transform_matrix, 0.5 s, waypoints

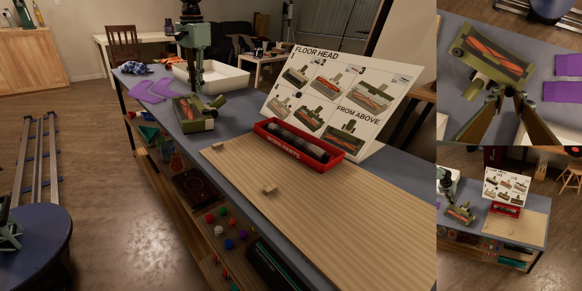R 910 -173 97, 2 -1 -100, -16 99 -1, 25. Base. Camera 486 -966 391, 47 68 -56, 83 -56 1
matrix: -0.987 -0.161 0.022 0.910 -0.161 0.987 -0.009 -0.173 -0.020 -0.013 -1.000 0.097; gripper: 0.025
base: 0.000 0.000 0.000

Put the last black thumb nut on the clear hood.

matrix: -0.979 -0.202 0.002 0.896 -0.202 0.979 -0.002 -0.171 -0.002 -0.002 -1.000 0.096; gripper: 0.016
